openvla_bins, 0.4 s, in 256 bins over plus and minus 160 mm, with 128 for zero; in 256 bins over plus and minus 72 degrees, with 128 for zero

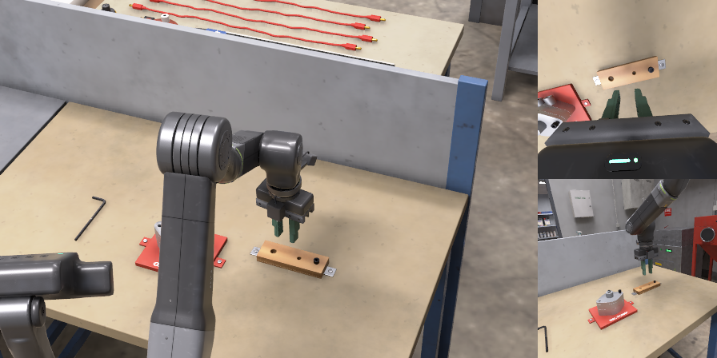R 36 113 1874, 4 74 67, 85 33 -41, 26. Base. Camera 1443, -5 -74 -67

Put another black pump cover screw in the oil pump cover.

170 145 134 125 81 86 60 128 128 128
